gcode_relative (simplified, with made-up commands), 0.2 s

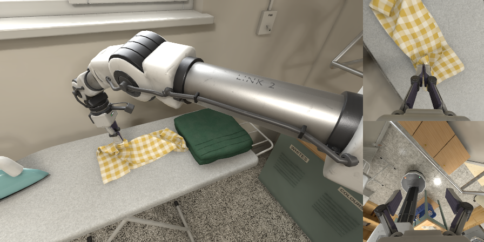R 563 -247 1330, 0 0 -100, 0 -100 0, 96. L 265 819 950, 5 -25 -97, -96 -28 2, 2. Camera -124 451 1461, 72 24 -64, 35 -94 4

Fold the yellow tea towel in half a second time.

T1 G91 G1 X-0.3 Y-0.2 Z0.1
T2 G91 G1 X-41.4 Y-11.1 Z-1.9 A-5.5 B-1.3 C-2.2 S0.0
